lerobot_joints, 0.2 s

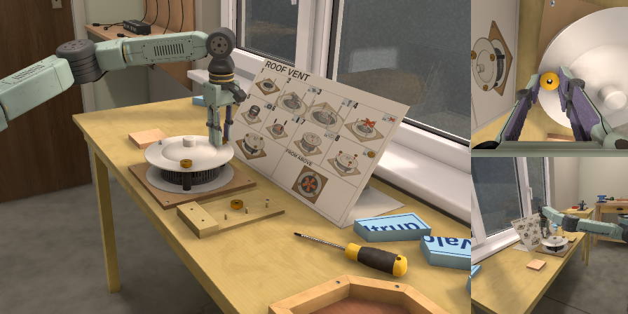R joints -34 102 86 70 80 97 41, 842 -23 102, 0 0 -100, -98 -20 0, 28. Torso joints 581. Base. Camera 264 -1075 568, 47 79 -40, 86 -50 1
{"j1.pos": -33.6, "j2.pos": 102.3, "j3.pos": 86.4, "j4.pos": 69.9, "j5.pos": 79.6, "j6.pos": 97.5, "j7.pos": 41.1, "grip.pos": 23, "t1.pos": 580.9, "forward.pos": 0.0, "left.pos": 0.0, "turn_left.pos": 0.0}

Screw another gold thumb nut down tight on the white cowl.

{"j1.pos": -33.3, "j2.pos": 101.5, "j3.pos": 85.3, "j4.pos": 69.6, "j5.pos": 80.8, "j6.pos": 98.3, "j7.pos": 69.0, "grip.pos": 14, "t1.pos": 580.9, "forward.pos": 0.0, "left.pos": -0.2, "turn_left.pos": 0.0}
